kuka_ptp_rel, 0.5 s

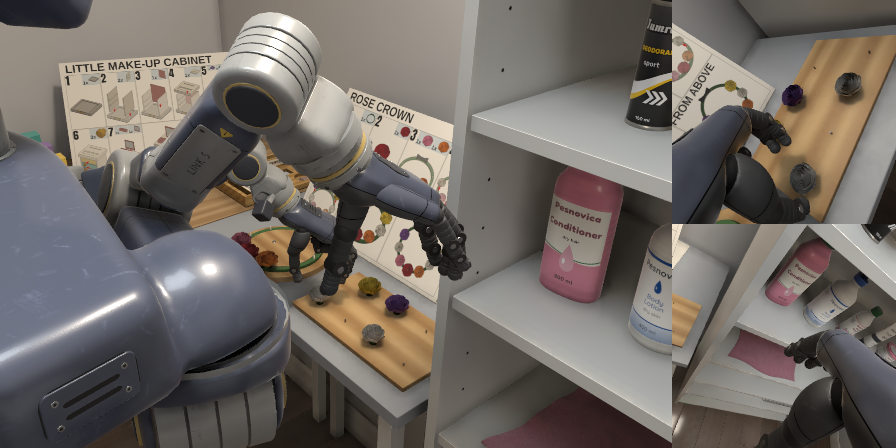R joints -62 97 23 127 -113 -111 -48, 300 -210 337, 0 0 -100, 91 -42 0, 96, tips 15 -12 123, 21 106 124, 4 106 125, -13 107 122, -28 104 102. L joints 43 68 -79 88 69 -62 -4, 552 116 71, 0 0 -100, -72 70 0, 57, tips 15 -10 125, 24 -83 125, 6 -83 126, -10 -40 66, -21 -39 59. Torso joints 520. Base. Camera -132 -530 678, 66 59 -48, 67 -75 0

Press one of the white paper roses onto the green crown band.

L: PTP_REL {A1 0.12, A2 -2.74, A3 -1.47, A4 -1.62, A5 -1.79, A6 2.26, A7 -1.68}
L: GRIP(46.9)
L: SET_thumb({thumb_x 0.0, thumb_y -4.9, thumb_z 0.0})
L: SET_index({index_x 0.0, index_y 5.2, index_z 0.0})
L: SET_middle({middle_x 0.0, middle_y 5.5, middle_z 0.0})
